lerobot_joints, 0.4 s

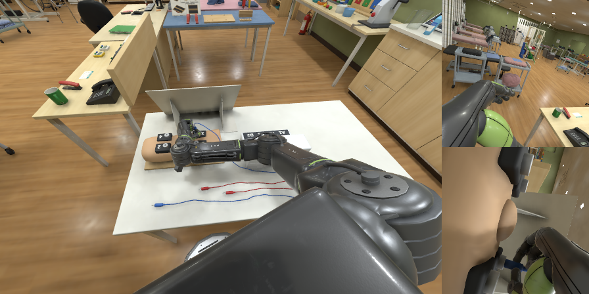R joints 49 20 -76 90 -21 -91 22, 575 -157 135, 40 -81 -43, 91 41 7, 0, tips 15 35 106, 19 56 109, 6 45 63, -10 43 56, -22 42 51. L joints 23 105 21 126 66 -82 123, 422 410 587, 82 -18 -54, -31 -94 -16, 96, tips 15 12 123, 21 -106 124, 4 -106 125, -13 -107 122, -28 -104 102. Torso joints 468. Base. Head -27 53. Camera 88 -31 649, 53 -27 -80, -45 -89 0
{"right_j1.pos": 48.7, "right_j2.pos": 20.1, "right_j3.pos": -76.4, "right_j4.pos": 90.3, "right_j5.pos": -21.2, "right_j6.pos": -90.5, "right_j7.pos": 22.0, "right_grip.pos": 0, "right_thumb_x.pos": 14.7, "right_thumb_y.pos": 34.9, "right_thumb_z.pos": 106.3, "right_index_x.pos": 18.5, "right_index_y.pos": 55.8, "right_index_z.pos": 108.9, "right_middle_x.pos": 6.3, "right_middle_y.pos": 44.7, "right_middle_z.pos": 63.0, "right_ring_x.pos": -9.8, "right_ring_y.pos": 43.4, "right_ring_z.pos": 55.7, "right_little_x.pos": -22.1, "right_little_y.pos": 42.0, "right_little_z.pos": 50.5, "left_j1.pos": 22.5, "left_j2.pos": 105.2, "left_j3.pos": 20.5, "left_j4.pos": 126.4, "left_j5.pos": 65.7, "left_j6.pos": -81.8, "left_j7.pos": 123.0, "left_grip.pos": 100, "left_thumb_x.pos": 15.0, "left_thumb_y.pos": 12.0, "left_thumb_z.pos": 123.1, "left_index_x.pos": 21.1, "left_index_y.pos": -105.6, "left_index_z.pos": 124.2, "left_middle_x.pos": 4.0, "left_middle_y.pos": -106.2, "left_middle_z.pos": 125.3, "left_ring_x.pos": -12.6, "left_ring_y.pos": -106.9, "left_ring_z.pos": 121.5, "left_little_x.pos": -28.2, "left_little_y.pos": -104.4, "left_little_z.pos": 102.2, "t1.pos": 468.4, "forward.pos": 0.0, "left.pos": 0.0, "turn_left.pos": 0.0, "pan.pos": -27.0, "tilt.pos": 53.0}

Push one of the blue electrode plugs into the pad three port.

{"right_j1.pos": 48.0, "right_j2.pos": 20.3, "right_j3.pos": -76.7, "right_j4.pos": 89.5, "right_j5.pos": -21.8, "right_j6.pos": -89.7, "right_j7.pos": 22.8, "right_grip.pos": 0, "right_thumb_x.pos": 20.6, "right_thumb_y.pos": 58.9, "right_thumb_z.pos": 90.3, "right_index_x.pos": 24.5, "right_index_y.pos": 31.8, "right_index_z.pos": 89.9, "right_middle_x.pos": 6.3, "right_middle_y.pos": 44.6, "right_middle_z.pos": 63.1, "right_ring_x.pos": -9.9, "right_ring_y.pos": 43.6, "right_ring_z.pos": 55.5, "right_little_x.pos": -21.8, "right_little_y.pos": 42.1, "right_little_z.pos": 50.5, "left_j1.pos": 22.2, "left_j2.pos": 105.5, "left_j3.pos": 20.5, "left_j4.pos": 126.3, "left_j5.pos": 65.7, "left_j6.pos": -81.6, "left_j7.pos": 123.2, "left_grip.pos": 100, "left_thumb_x.pos": 15.0, "left_thumb_y.pos": 11.9, "left_thumb_z.pos": 123.1, "left_index_x.pos": 21.1, "left_index_y.pos": -105.6, "left_index_z.pos": 124.2, "left_middle_x.pos": 4.0, "left_middle_y.pos": -106.2, "left_middle_z.pos": 125.3, "left_ring_x.pos": -12.6, "left_ring_y.pos": -106.9, "left_ring_z.pos": 121.5, "left_little_x.pos": -28.2, "left_little_y.pos": -104.4, "left_little_z.pos": 102.2, "t1.pos": 468.5, "forward.pos": 0.0, "left.pos": 0.0, "turn_left.pos": 0.0, "pan.pos": -27.0, "tilt.pos": 53.0}
